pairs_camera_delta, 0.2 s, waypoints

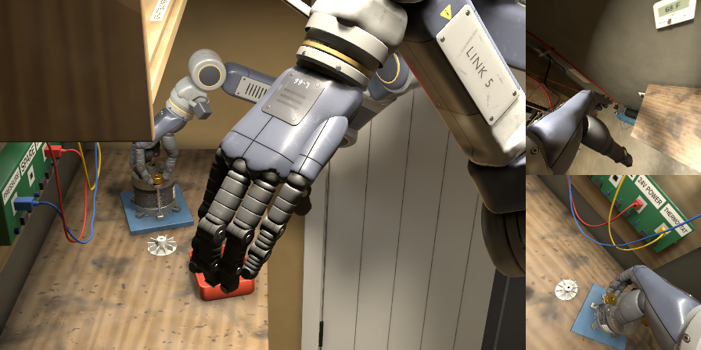R -210 2 1452, 1 87 49, -97 12 -21, 16, tips 14 31 124, 24 61 126, 6 62 125, -10 40 62, -21 39 56. L -5 45 592, -7 84 53, 66 -36 66, 96, tips 15 12 123, 21 -106 124, 4 -106 125, -13 -107 122, -28 -104 102. Base. Camera 1678, 0 -88 -48

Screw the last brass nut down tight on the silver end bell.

R: position x=-1 y=+0 z=-1 rotation rx=+0.1 ry=+24.1 rz=+13.2 grip=-15 thumb thumb_x=+3 thumb_y=+14 thumb_z=-4 index index_x=-1 index_y=-7 index_z=-3 middle middle_x=+0 middle_y=-7 middle_z=-3 ring ring_x=+0 ring_y=+0 ring_z=-3 little little_x=+1 little_y=+0 little_z=-2 | L: position x=+0 y=+0 z=+0 | base forward=+0 left=+0 turn_left=+0.0
